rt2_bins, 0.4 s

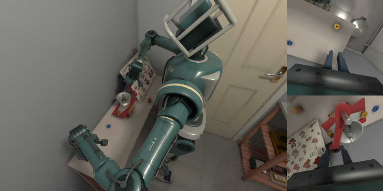R 416 -57 223, 40 -13 -91, 29 96 -1, 33. L 382 430 151, -1 0 -100, -15 99 0, 16. Base. Camera 44 593 839, 26 -67 -69, -93 -37 0

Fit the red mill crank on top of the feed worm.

0 143 165 127 129 128 148 201 128 128 128 128 128 128 219 128 128 128
